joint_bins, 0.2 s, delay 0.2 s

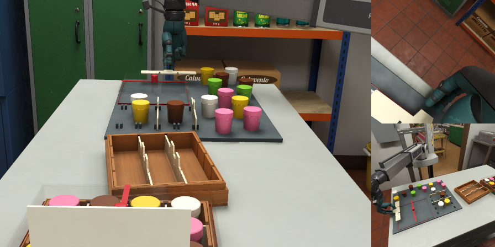R joints 32 94 307 1 -94 58, 727 -387 943, 0 61 -79, 0 -79 -61, 34, tips 15 23 122, 24 72 123, 6 72 123, -9 32 79, -19 32 71. Torso joints 621. Base. Camera 753 1011 1240, -6 -94 -33, -100 5 3

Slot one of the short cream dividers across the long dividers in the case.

127 127 126 128 129 129 70 128 132 128 128 123 128 127 123 128 128 128 128 128 128 128 128 128 128 128
